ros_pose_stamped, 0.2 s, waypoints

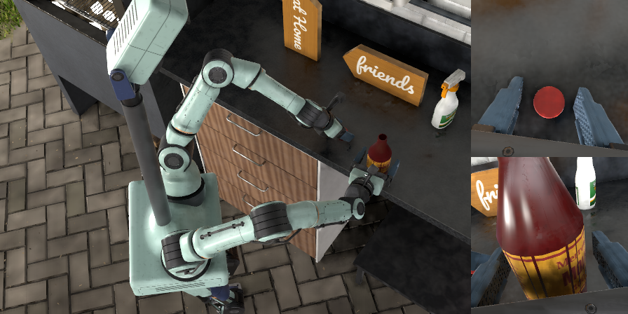R 590 42 78, 60 78 -18, 80 -61 -1, 94. L 519 207 23, 55 21 -81, 36 -93 1, 60. Camera 199 -896 1564, -2 57 -82, 99 -11 -11
right_pose: {position: {x: 0.5899, y: 0.0418, z: 0.0779}, orientation: {x: -0.690, y: -0.339, z: -0.572, w: 0.286}}
right_gripper: {position: 0.0940}
left_pose: {position: {x: 0.5188, y: 0.2067, z: 0.0229}, orientation: {x: -0.934, y: -0.176, z: -0.307, w: 0.055}}
left_gripper: {position: 0.0600}

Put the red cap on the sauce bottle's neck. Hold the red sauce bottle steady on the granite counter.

right_pose: {position: {x: 0.5906, y: 0.0433, z: 0.0782}, orientation: {x: -0.690, y: -0.339, z: -0.572, w: 0.285}}
right_gripper: {position: 0.0580}
left_pose: {position: {x: 0.5187, y: 0.2067, z: 0.0221}, orientation: {x: -0.934, y: -0.176, z: -0.307, w: 0.055}}
left_gripper: {position: 0.0200}
